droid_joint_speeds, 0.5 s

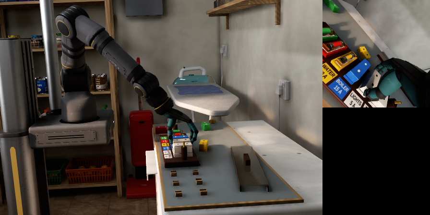R joints 87 37 48 115 10 14 -63, 421 -244 66, -1 0 -100, 100 4 -1, 50, tips 13 8 104, 20 71 105, 5 71 105. Torso joints 589. Base. Camera 304 -1425 399, 5 98 -18, 100 -6 -4

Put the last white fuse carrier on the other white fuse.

[0.00, 0.00, 0.00, 0.00, 0.00, 0.00, 0.00, 0.56, 0.000, 0.000, 0.000, 0.000, 0.000, 0.000, 0.000, 0.000, 0.000, 0.000, 0.000, 0.000, 0.000]
